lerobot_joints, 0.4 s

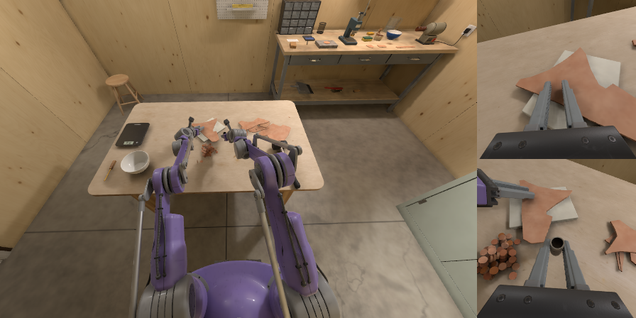R joints -14 56 123 15 39 158, 760 65 64, 66 35 -66, 46 -89 0, 22. L joints 9 76 113 42 36 131, 875 237 31, 83 -25 -51, -29 -96 0, 20. Torso joints 322. Camera 28 -2 813, 59 -2 -81, -3 -100 0
{"right_j1.pos": -14.2, "right_j2.pos": 56.2, "right_j3.pos": 122.8, "right_j4.pos": 15.0, "right_j5.pos": 38.7, "right_j6.pos": 158.5, "right_grip.pos": 28, "left_j1.pos": 9.5, "left_j2.pos": 76.2, "left_j3.pos": 113.4, "left_j4.pos": 41.6, "left_j5.pos": 35.5, "left_j6.pos": 131.0, "left_grip.pos": 25, "t1.pos": 321.7}

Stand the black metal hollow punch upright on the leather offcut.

{"right_j1.pos": -18.5, "right_j2.pos": 70.1, "right_j3.pos": 107.0, "right_j4.pos": 14.7, "right_j5.pos": 38.3, "right_j6.pos": 158.7, "right_grip.pos": 0, "left_j1.pos": 9.4, "left_j2.pos": 76.9, "left_j3.pos": 112.8, "left_j4.pos": 41.0, "left_j5.pos": 35.9, "left_j6.pos": 131.4, "left_grip.pos": 25, "t1.pos": 321.4}
